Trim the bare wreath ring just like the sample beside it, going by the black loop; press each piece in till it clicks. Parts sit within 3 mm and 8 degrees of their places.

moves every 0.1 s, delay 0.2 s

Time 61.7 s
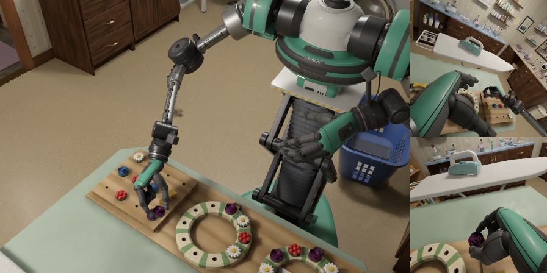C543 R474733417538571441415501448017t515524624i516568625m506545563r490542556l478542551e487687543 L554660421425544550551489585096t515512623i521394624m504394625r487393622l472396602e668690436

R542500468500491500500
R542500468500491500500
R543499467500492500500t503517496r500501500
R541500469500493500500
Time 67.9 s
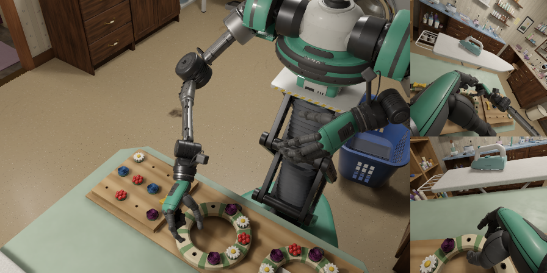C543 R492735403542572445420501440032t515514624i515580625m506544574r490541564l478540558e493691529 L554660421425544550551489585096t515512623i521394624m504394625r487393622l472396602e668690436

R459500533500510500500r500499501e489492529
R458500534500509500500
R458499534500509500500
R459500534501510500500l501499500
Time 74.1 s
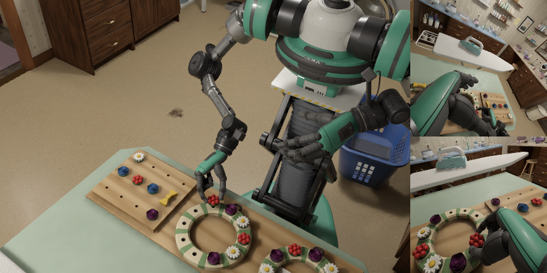C543 R510737432517573434403500475017t515524624i515568625m507545563r490543555l478541551e504704552 L554660421425544550551489585096t515512623i521394624m504394625r487393622l472396602e668690436

R500506500
R500505500
R500504500
R500502500
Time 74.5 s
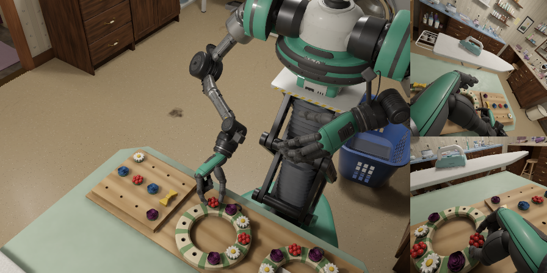C543 R510740432517573434403500475017t515524624i515568625m507545563r490543555l478541551e504705553 L554660421425544550551489585096t515512623i521394624m504394625r487393622l472396602e668690436

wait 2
R500500501t501520495i503480494
R500501501t502530490i505471489r500500501
R500503500t503531489i506470488
R500505500t503532488i506469487r499500500
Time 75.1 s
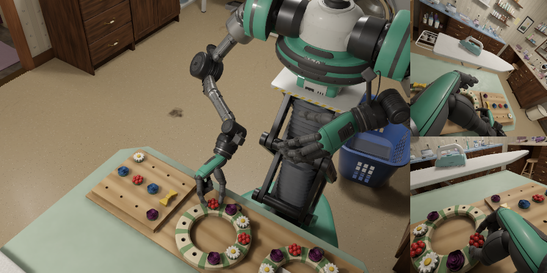C543 R510741432517573434403500475017t515524624i515568625m507545563r490543555l478541551e505705553 L554660421425544550551489585096t515512623i521394624m504394625r487393622l472396602e668690436

R500507500
R500509501
R500511502
R499512502
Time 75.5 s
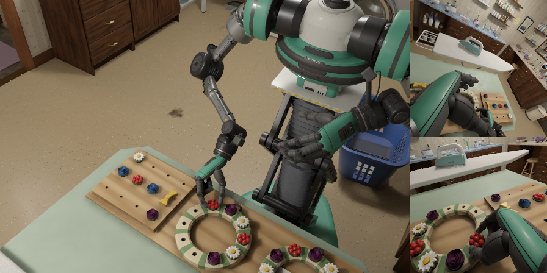C543 R510742432517573434403500475016t515525624i515568625m507545563r490543556l478541551e505705553 L555660421425544550551489585096t515512623i521394624m504394625r487393622l472396602e668690436

R499512501
hold
hold
R500509501t500517496i503484496
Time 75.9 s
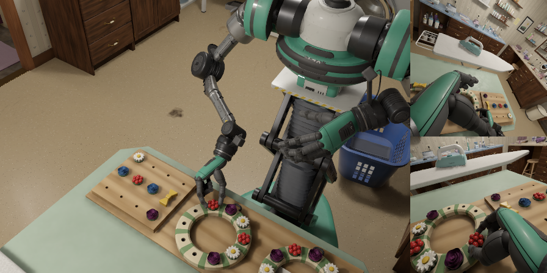C543 R510743432517572433403499475016t517524624i515567625m507545563r489543556l478541551e506706553 L555660421425544550551489585096t515512623i521394624m504394625r487393622l472396602e668690436

R500507501t499500500i500500501
R500506501t500499500i500501500
R500503500t498499500i499501500
R501501500t499499500i499502500
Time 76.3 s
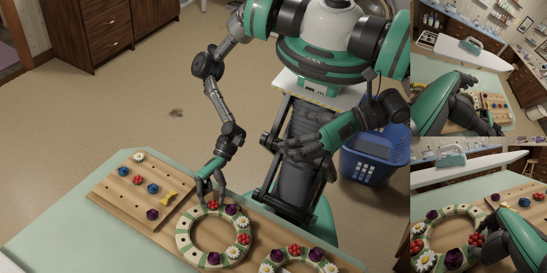C543 R510743433517573433403499475018t519524624i515568625m507545563r489543556l478541551e506706553 L555660421425544550551489585096t515512623i521394624m504394625r487393622l472396602e668690436

R501499500t499498500i499503500
R500494500t498492500i499510500m500499504r500498503l500500502e495497499
R500489500i500512500m500498507r500499503l500499503
R498483501500504500500t498495500i500509500m500498508r500498507l501498506
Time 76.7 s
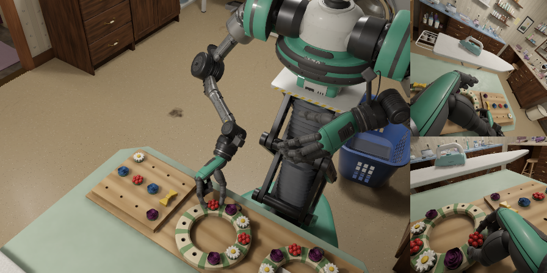C543 R510743433517573434403500475021t518521624i515570625m507545563r489543556l478541551e506706553 L555660421425544550551489585096t515512623i521394624m504394625r487393622l472396602e668690436

R495481503500509500500i501503500m499500506r500500504l500499503
R489484505499514500500i500499500m499501504r500500503
R483489506499517500500m500501503r500500502l500500502
R478495507499519500500l501500502
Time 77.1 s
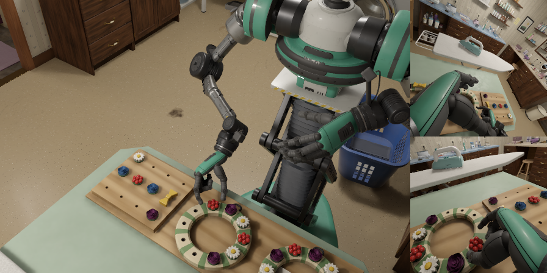C543 R509738433513573433402500480032t516514624i515581625m507543571r490541562l478540556e505705552 L554660421425544550551489585096t515512623i521394624m504394625r487393622l472396602e668690436

R477497507499519500500m500500501r500500502e507505492
R476499507499519500500r500500502l501500502e506504491
R477499507499519500500e508504489
R476500507500519500500r500499501e509505488
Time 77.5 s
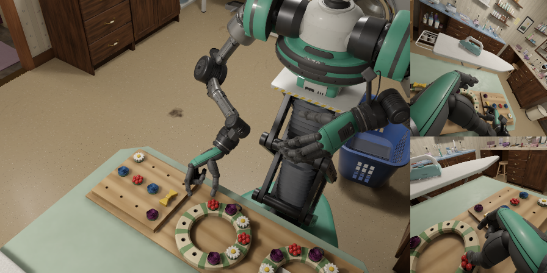C543 R501735435499572431400500502032t515514624i515579625m506544574r490541564l478540557e508708550 L555660421425544550551489585096t515512623i521394624m504394625r487393622l472396602e668690436

R477500507500519500500l500499501e509505487
R476501507499520500500r500499501e508504486
R477501507499519501500
R479502506499517501500
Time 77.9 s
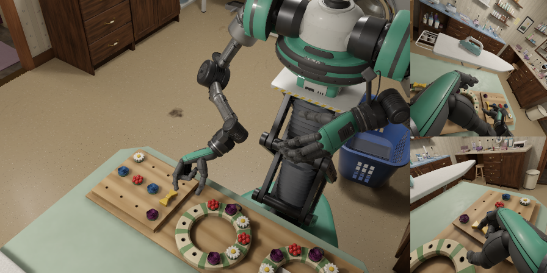C543 R490734439479572434405500531032t515514624i515579625m506544574r490541566l479539559e511710546 L555660421425544550551489585096t515512623i521394624m504394625r487393622l472396602e668690436

R483504505500514500500
R489505503500511500500
R495505501500507500500
R498504501500504500500
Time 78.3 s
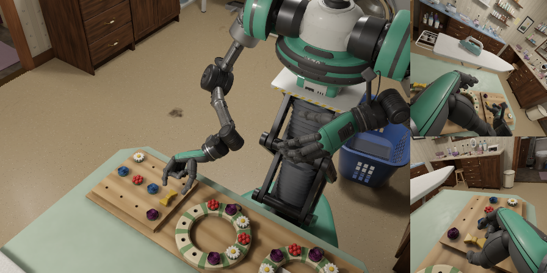C543 R481735442463571440415500553032t515514624i515579625m506544574r490540566l478539560e514711541 L554660421425544550551489585096t515512623i521394624m504394625r487393622l472396602e668690436

hold
R500500500
hold
hold
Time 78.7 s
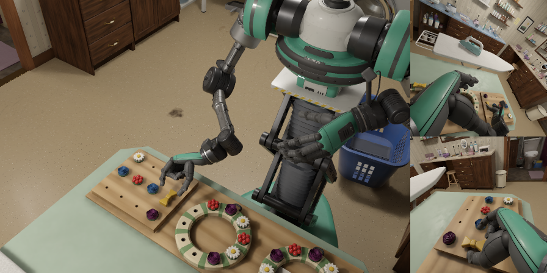C543 R479737442459571443419500559032t515514624i515579625m506544574r490540566l478539560e516711538 L554660421425544550551489585096t515512623i521394624m504394625r487393622l472396602e668690436

R499501498t499505500i500495500
R498503497
R497504497500501500500t500505500i500495500
R497504497t500504500i500495500
R497504497t500504500
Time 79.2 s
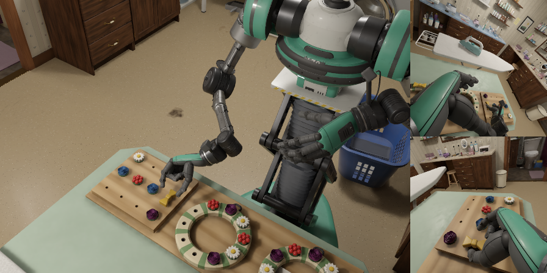C543 R479738441459571443419500559026t515518624i515575625m506544574r490540566l478539560e516711538 L554660421425544550551489585096t515512623i521394624m504394625r487393622l472396602e668690436

R498504497i500495500
R498506498t500504500i500495500
R499508498t500504500
R499509498t500504500i500495500
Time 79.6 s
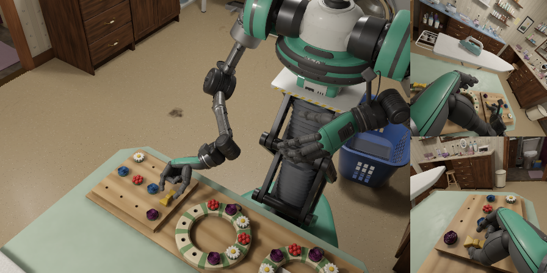C543 R477739440458571443420500559021t515522624i515571625m506544574r490540566l478539560e516711536 L554660421425544550551489585096t515512623i521394624m504394625r487393622l472396602e668690436

R499509499t500504500i500495500
Rt500504500i500495500
R500502500t500504500i500495500
R500500500t500504500i500495500
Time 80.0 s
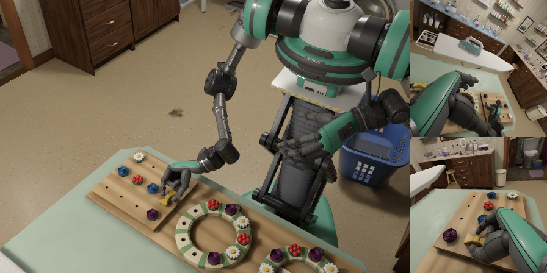C543 R477743439458571443419500559013t515527624i515565625m506544574r490540566l478539560e517711536 L554660421425544550551489585096t515512623i521394624m504394625r487393622l472396602e668690436

Rt500504500i500495500
Rt500504500i501495500
Rt500505500i500499500
Rt500504499i501495499r500500499
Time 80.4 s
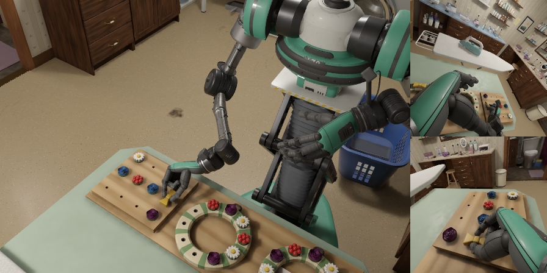C543 R477743439458571443419500559006t515531624i515560626m506544574r490540566l478539560e517711536 L554660421425544550551489585096t515512623i521394624m504394625r487393622l472396602e668690436

Rt501509497i502489496m500500498r500500497l501501498
Rt501514495i503483494m500500497
R500495500t501515495m500500497r500500497l501501497
R500486500t501516495i502484494m500500497r500500497
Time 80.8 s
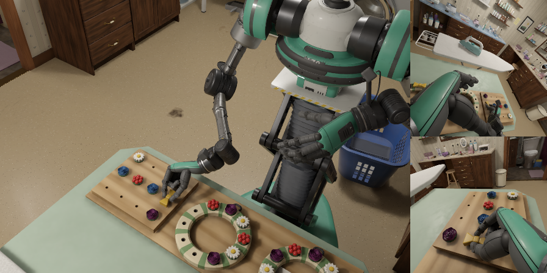C543 R477743439458571443419500559004t515532624i516559626m506544573r490540565l479539559e517711536 L554660421425544550551489585096t515512623i521394624m504394625r487393622l472396602e668690436

R500479499500496500500t502516495m500500497l501500498e491496504
R500478498500490500500m500500497r500500497l500500498e486495511
R502481494500485501500m500500497l500500498e484494514
R505485489500482501500
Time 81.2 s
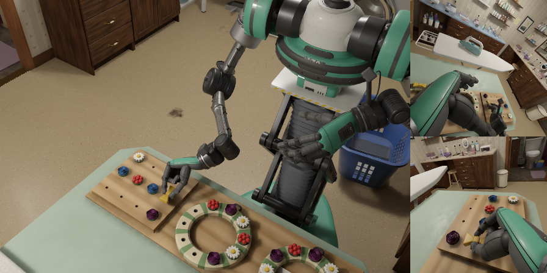C543 R477738439460571442417500556003t515532624i516558625m506544569r490540562l479540556e516711536 L555660421425544550551489585096t515512623i521394624m504394625r487393622l472396602e668690436

R506488484500481500500m500500497r500501497l500501498
R507492482500481500500
R507496480500481500500m500500497l500501498
R508498480500481500500
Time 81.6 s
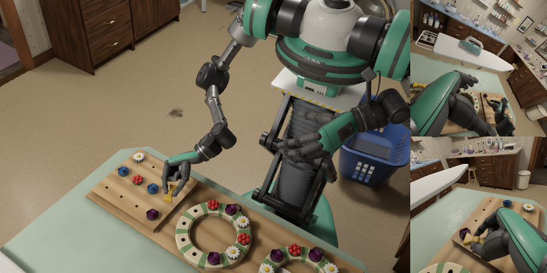C543 R479733435473571435407500538003t515532624i516558625m506544567r490540559l478540554e510708541 L554660421425544550551489585096t515512623i521394624m504394625r487393622l472396602e668690436

R507499480500481500500m500501498r500501499l500501498
R507500480500481500500
R507500479500481500500e487490498
R507500479500481499500t503516495m500500499r500501499
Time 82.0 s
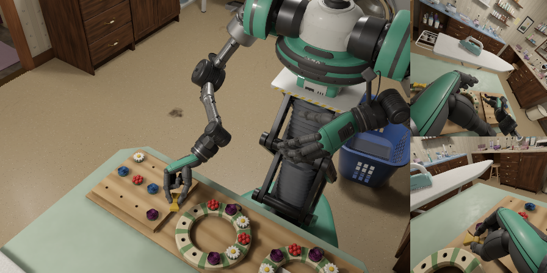C543 R483732425494571430400500509004t515532624i516558625m506545564r490541557l478541551e506706541 L554660421425544550551489585096t515512623i521394624m504394625r487393622l472396602e668690436

R507499479500481499500
R507500480500481500500
R506500480500481500500
R507500479500481500500
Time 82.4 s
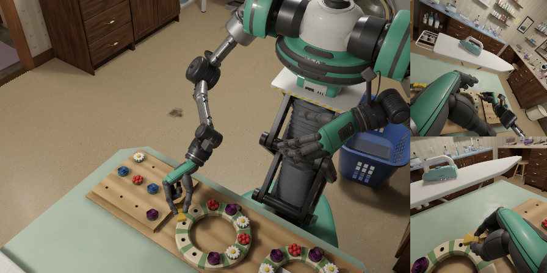C543 R487732417513571431402500482004t515532624i516558625m506545563r490542556l478542551e502702540 L554660421425544550551489585096t515512623i521394624m504394625r487393622l472396602e668690436

R507499478500481500500
R507499478500481500500
R507499478500482499500
R507499478500482499500
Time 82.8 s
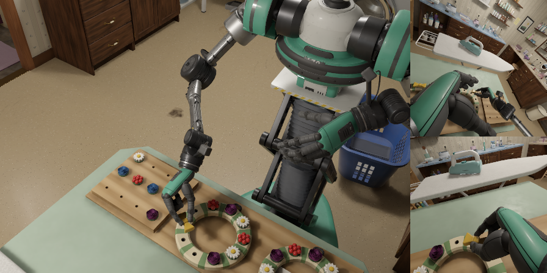C543 R490732408531572437410500457004t515532624i516558625m506545563r490542556l478542551e498698535 L554660421425544550551489585096t515512623i521394624m504394625r487393622l472396602e668690436

R508500478500481500500
R507500478500481500500
R506500479500483500500
R505500481500485500500
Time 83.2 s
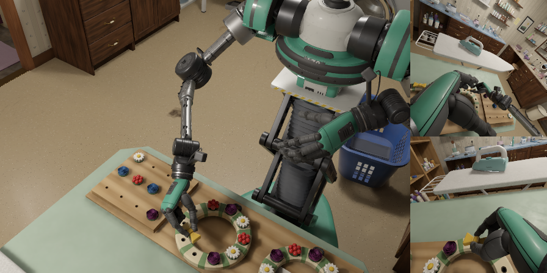C543 R494733400547571448424501435004t515532624i516558625m506545563r490542556l478542551e494691527 L554660421425544550551489585096t515512623i521394624m504394625r487393622l472396602e668690436

R504502486500488500500
R503503491500492500500e505493484
R502503496500495500500e503496491
hold
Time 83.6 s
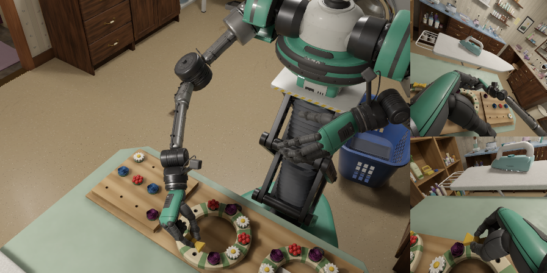C543 R497733393557571458439502421004t515532624i516558625m506545563r490542556l478542551e494685516 L554660421425544550551489585096t515512623i521394624m504394625r487393622l472396602e668690436

R500501500
hold
hold
R499504499
R499508499500499500500
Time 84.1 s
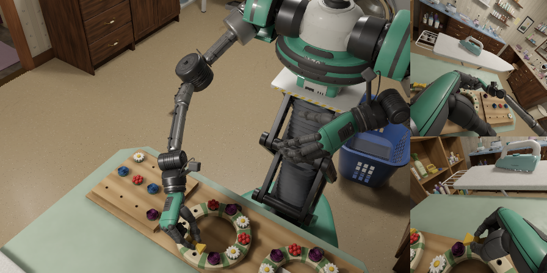C543 R497734392558571460441502419004t515532624i516558625m506545563r490542556l478542551e495684514 L554660421425544550551489585096t515512623i521394624m504394625r487393622l472396602e668690436

R500510499
R500509499
R500508500
R500507500
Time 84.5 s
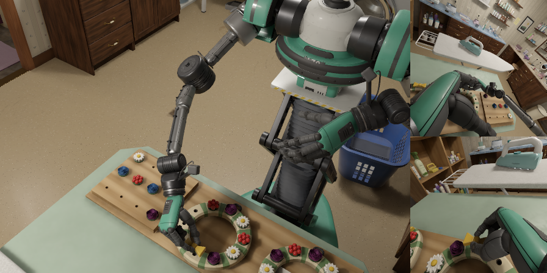C543 R497737392558571460442502418004t515532624i516558625m506545563r490542556l478542551e496685513 L554660421425544550551489585096t515512623i521394624m504394625r487393622l472396602e668690436

R501505500
R500505500
R499505500
R500504500
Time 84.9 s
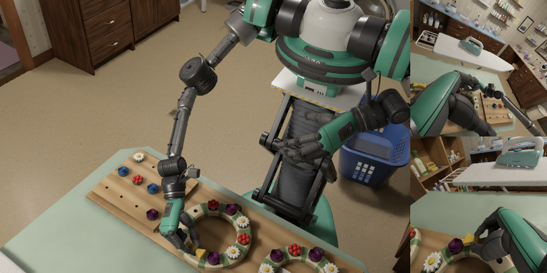C543 R497740392558571460442502418004t515532624i516558625m506545563r490542556l478542551e498686512 L554660421425544550551489585096t515512623i521394624m504394625r487393622l472396602e668690436

R500502500
hold
hold
Rt501513496i502489496
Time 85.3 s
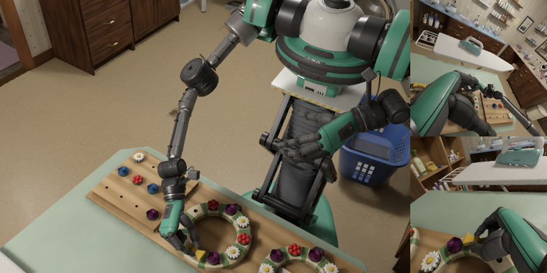C543 R497741392558571460442502418004t516532624i516558625m506545563r490542556l478542551e499686511 L554660421425544550551489585096t515512623i521394624m504394625r487393622l472396602e668690436

Rt500504499i500496499
Rt500499500i500501500
Rt500499500i500501500
Rt500498500i500502500
Rt500498500i500502500
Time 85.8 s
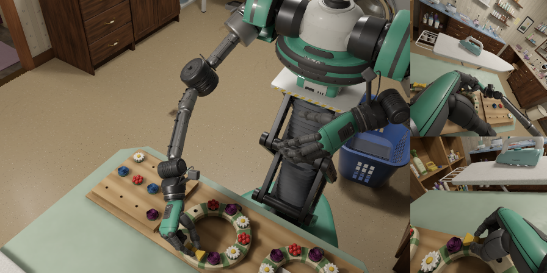C543 R497741392558571460442502418005t516532624i516559626m506545563r490542556l478542551e499686511 L554660421425544550551489585096t515512623i521394624m504394625r487393622l472396602e668690436

Rt500496500i499503500
Rt500498500i499504500m500500502r500499502l500499501
Rt500500499m500499505r500500503l501498504
Rt500501500m500499504r500499503l500499503
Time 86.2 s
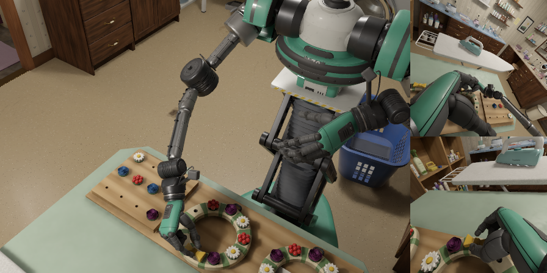C543 R497741392558571460442502418009t515529625i516562626m506545563r490542556l478542551e499686511 L554660421425544550551489585096t515512623i521394624m504394625r487393622l472396602e668690436

Rm500499506r500499507l501499505
R500501501m500500504
Rm500501504l500500503
Rm500501503r500500502l500500502
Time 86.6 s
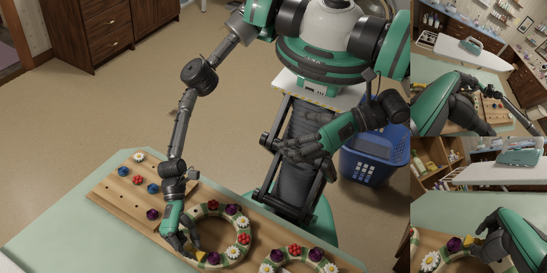C543 R497741392558571460442502418011t515528624i515565626m506544567r490541560l478540554e499686511 L554660421425544550551489585096t515512623i521394624m504394625r487393622l472396602e668690436

R500499500m500500502r500500502l500500502
R500497500m500500502
R501494500m500500502
R501492501
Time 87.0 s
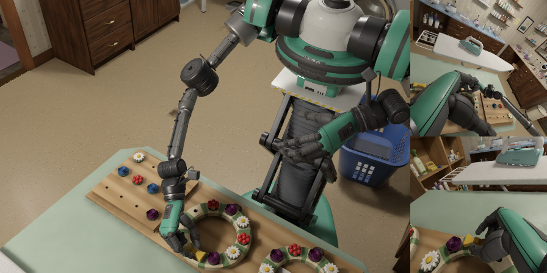C543 R497741392558571460442502418011t515528625i515565626m507544572r490541565l478540558e499687511 L554660421425544550551489585096t515512623i521394624m504394625r487393622l472396602e668690436

R502491502l501499501
hold
Rm500499501
hold
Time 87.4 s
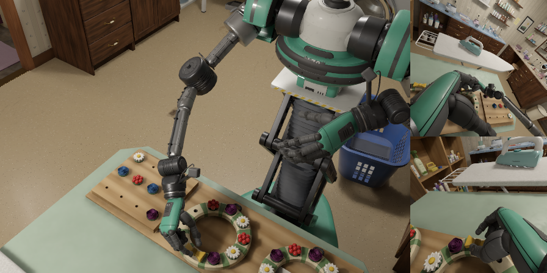C543 R497739392558571460442502418011t515528625i515565626m507544574r490541566l479539559e497686513 L554660421425544550551489585096t515512623i521394624m504394625r487393622l472396602e668690436

hold
Rt500505500i501493500
R500500500
Rt500505500i501493500
R500501500t500505500i501493500
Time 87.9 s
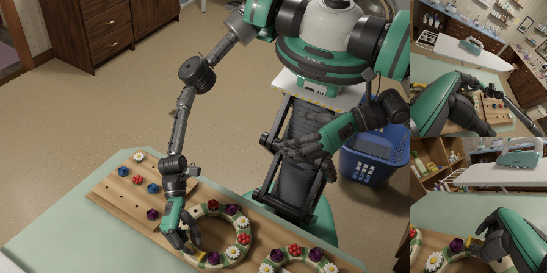C543 R497738392558571460442502418007t515530625i515562626m507543575r490541566l479539560e497686513 L554660421425544550551489585096t515512623i521394624m504394625r487393622l472396602e668690436

R500501500t500505500i501494500
R500502500t500505500i501493499
R500503500t499505500
R500505500t499505500
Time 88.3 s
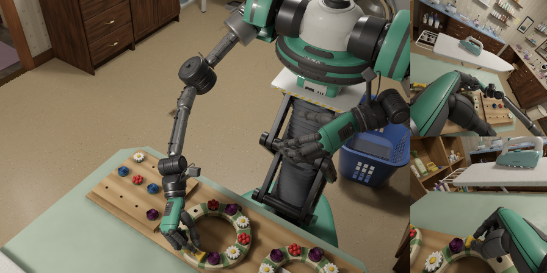C543 R497739392558571460442502418000t516537625i517554626m507543575r490541566l479539560e497686513 L554660421425544550551489585096t515512623i521394624m504394625r487393622l472396602e668690436

R500507500t500502499
R500509501t501507498i501493498m500500499r500500499l500500499
R500511501t501513495i502488495m500500497r500500497l500500497
R500512501t501516494i502485494
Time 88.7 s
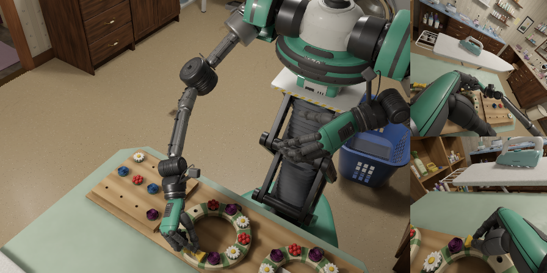C543 R497740392558571460442501418000t515539625i517551625m507543575r490541566l479539560e498686512 L555660421425544550551489585096t515512623i521394624m504394625r487393622l472396602e668690436

R501512501m500500497r500500497l501500497
Rm500500497r500500497l501501497
R501512502m500500497
Rm500500497r500500497l500500498
